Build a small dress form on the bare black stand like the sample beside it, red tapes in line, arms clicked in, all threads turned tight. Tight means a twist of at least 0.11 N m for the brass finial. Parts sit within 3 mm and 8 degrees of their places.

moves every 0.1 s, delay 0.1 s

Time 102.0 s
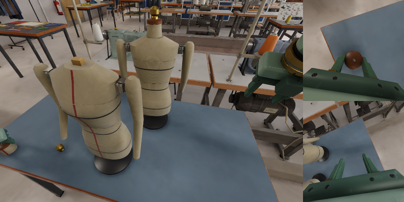C541 R573557321515591538592501460054e627521265 L341633326469587538577500563048e364550241 E498541

L500498500500500500490
L501490499500500500490
L500480499
L500471499
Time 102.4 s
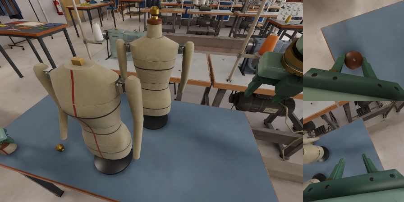C541 R573557321515591538592501460054e627521265 L341630326469587537577501563048e364549240 E498541

L500467500
L500472500
L500480500
L500489500
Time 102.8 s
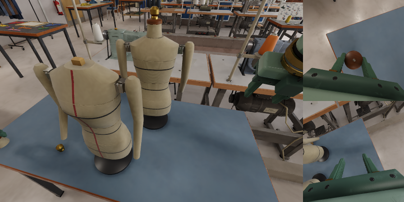C541 R573557321515591538592501460054e627521265 L341618326469587537577500563048e363546236 E498541

hold
L500499499
hold
L501497499
L504487498
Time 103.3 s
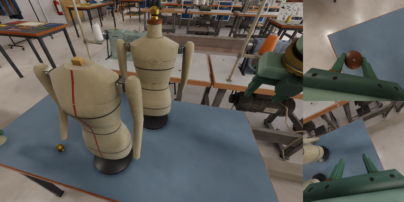C541 R573557321515591538592501460054e627521265 L341616326469587537577501563048e363546236 E498541

L509474496501501499500
L516462492501503499500
L523456490500505499500
L527454489500505499500
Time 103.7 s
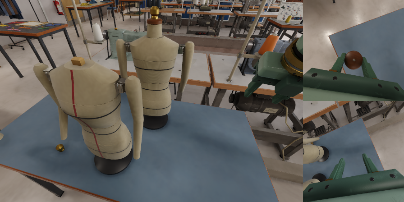C541 R573557321515591538592501460054e627521265 L346604324470587539579499561048e362543229 E498541

L529455489500505499500
L531455489500506499500
L533456489500506499500
L534456489500506499500
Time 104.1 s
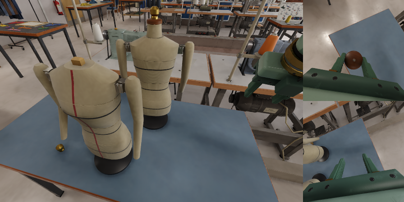C541 R573557321515591538592501460054e627521265 L359585319474587542584498555048e362540224 E498541

L534457490500506499500
L536458490499507499500
L538458491500507499500
L539459492500507499500
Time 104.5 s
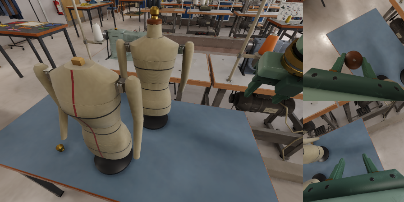C541 R573557321515591538592501460054e627521265 L373567315479587544588498547048e362539225 E498541

L540460493500507499500
L541461494500507499500
Re500500499 L542461495500508500500e504487528
L543463496500508500500e508483530
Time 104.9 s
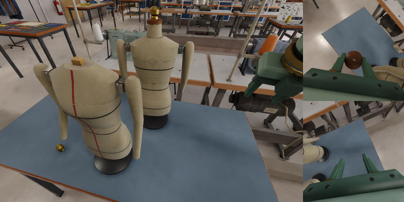C541 R573557321515591538592501460054e627521265 L390551312484587547592496538048e363536235 E498541

L545463497500508500500e510480533
L546466498500508500500
L547467500500509500500
L548469501500509499500
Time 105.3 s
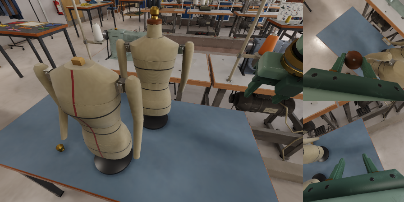C541 R573557320515591538592501460054e627521265 L408536311489587549596497527048e367526249 E498541

L549471502500509500500e522469531
L550473505500509500500e524469529
L551475507500509500500
L552480509500510500500
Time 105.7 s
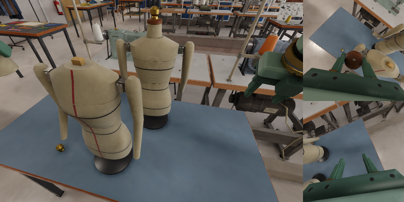C541 R573557321516591538592501460054e627521265 L429524313495587549599497515048e378514263 E498541

L552484510500510501500
L551489512500509501500
L549493513501509500500
L538501511501507500500
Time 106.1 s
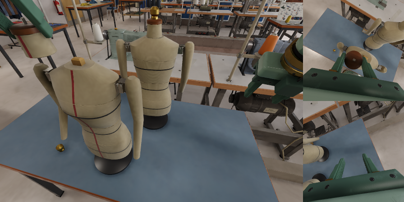C541 R573558321516591538592501460054e626521265 L451518318500587549600499501048e392506275 E498541

L524507508500505500500
L511506504
hold
hold
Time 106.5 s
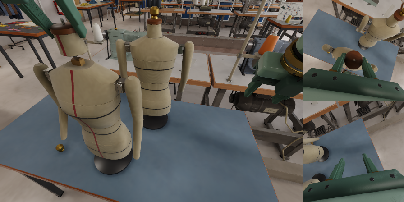C541 R573558321515591538592501460054e627521265 L460520321503587549600499495048e396507279 E498541

hold
hold
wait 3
L499503499500501501500
L498506500
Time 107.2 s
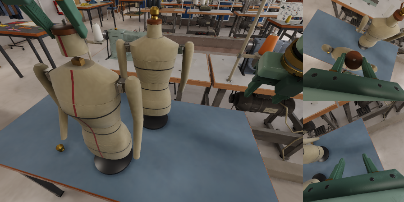C541 R573558321515591538592501460054e627521265 L460520321503587549600499495048e396507279 E498541

L499510500499501501500
L500512499
L500513499
L500512499
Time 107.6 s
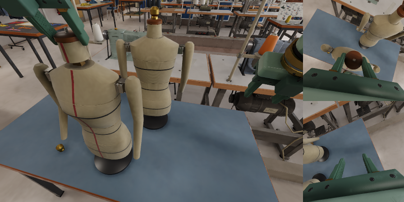C541 R573558321515591538592501460054e627521265 L459525321503588548600500494048e395510280 E498541

L500507499
hold
hold
L500502499499500500522
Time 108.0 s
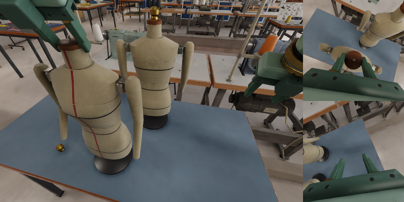C541 R573558321515591538592501460054e627521265 L459527321503587549600501494048e394511280 E498541

hold
L500502500
hold
L500497498
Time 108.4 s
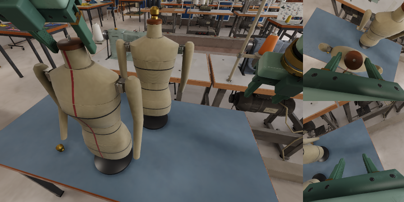C541 R573558321515591538592501460054e627521265 L459528321502588548600500494070e395511280 E498541

L500487493
L499476486
L495471482
L489474481501499501500
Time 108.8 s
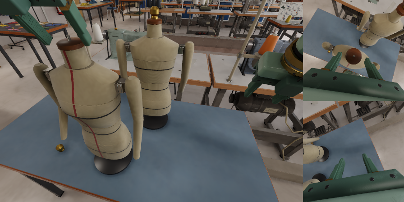C541 R573558321515591538592501460054e626521265 L459520316503588548600501494070e395506277 E498541

L475483480501498503500
L461492479501498504497
L451501479500498505500
L447507481500497505500
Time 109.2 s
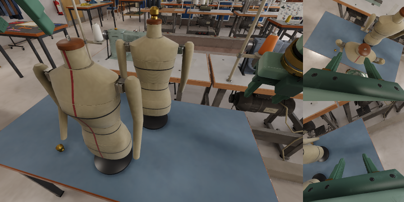C541 R573558321515591538592501460054e627521265 L444516308497587550600506497067e385504265 E498541

L447512483500495505500
L447516485500494505495
L448521488499494504500
L449526490499493503500
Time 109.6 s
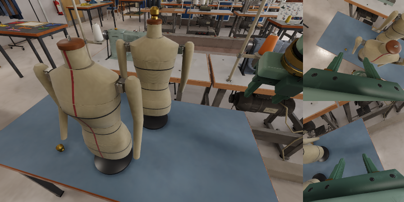C541 R573558321515591538592501460054e627521265 L422522302488586549599512504062e372513250 E498541

L451531493498492503500
L455535496497492502494
L460540499497491500500
L465544503496489499500
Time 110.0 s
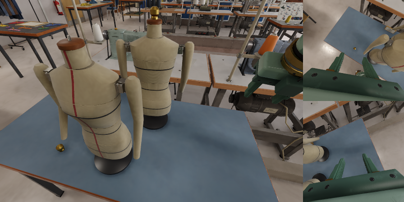C541 R573558321515591538592501460054e627521265 L403537300481587545598513515056e364526237 E498541

L471548506495489498500
L477550509495489496495
L483552512494488495500
L488552514494489495500
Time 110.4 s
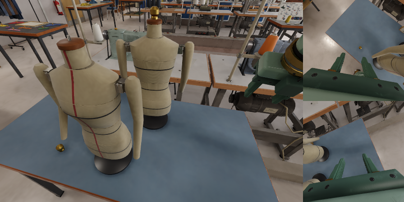C541 R573557321515591538592501460054e627521265 L393558303480592534595510530051e362535232 E498541

L494553516494489495500
L498553517494489494500
L502553518493489493500
L505553520493490493500e504500525
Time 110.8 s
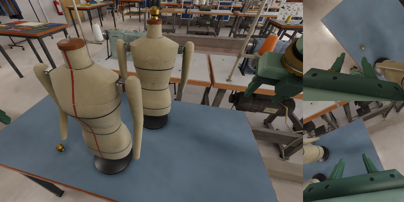C541 R573557321515591538592501460054e627521265 L391580310484596522590506544051e363538237 E498541

L508552520493490493500
L510550520494491493500
L512551519494491493500
L512551519494492493500
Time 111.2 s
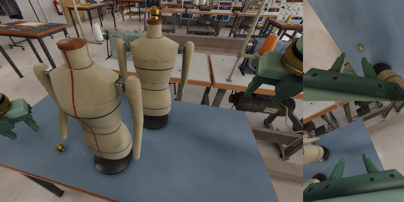C541 R573557321515591538592501460054e627521265 L395602318491599509583502555051e366539249 E498541

L512551518494493493500
L512548516495494494500
L509540511497495496500
L506528506499497498500
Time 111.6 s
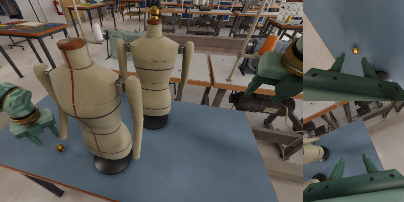C541 R573557320515591538592501460054e627521265 L399622324499600501578501563051e371546260 E498541

L503515503500499499500
hold
hold
hold
L501509499
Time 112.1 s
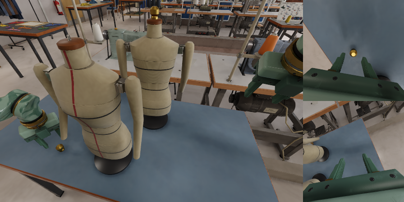C541 R573557321515591538592501460054e627521265 L400626325500600500577500563051e372548262 E498541

L502518498500501500500
L501523498
L500523499
L500520500
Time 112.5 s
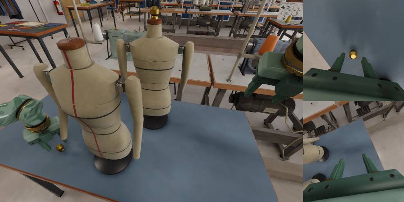C541 R573557321515591538592501460054e627521265 L400634325500600500578500563051e373552263 E498541

L500516500
L500509500
hold
hold
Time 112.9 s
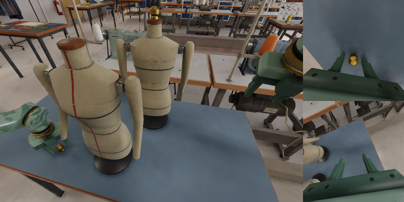C541 R573557321515591538592501460054e627521265 L400640325500600500578500563051e374554264 E498541

L500499499500500500460
L500500499500500500460
L500500500500500500461
hold
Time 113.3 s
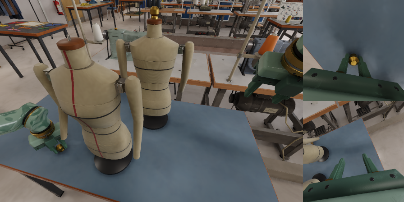C541 R573557321515591538592501460054e627521265 L400640325500600500578500563026e374554264 E498541

L500498500e500496501
L500490500
L501480499
L501471499
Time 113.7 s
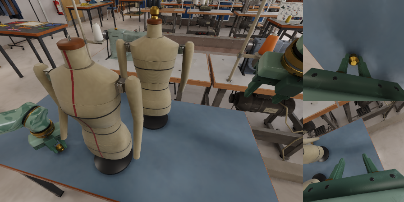C541 R573557321515591538592501460054e627521265 L400637325500600500578500563026e373551264 E498541

L500466499
L500471499
L500479499
L500490500
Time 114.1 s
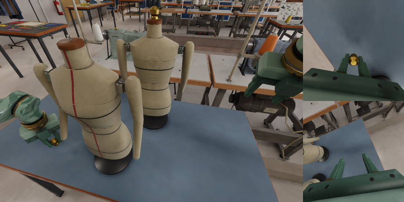C541 R573557321515591538592501460054e627521265 L400625325500600500578500563026e372547262 E498541

L500496500
L500499500
hold
E502499
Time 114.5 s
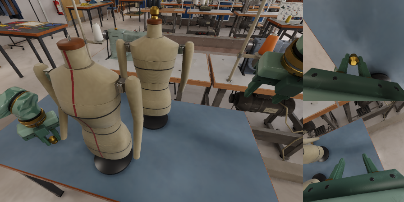C541 R573557321515591538592501460054e627521265 L400623325500600500578500563026e372546262 E498541

E518493
E547483
E579471
E599464
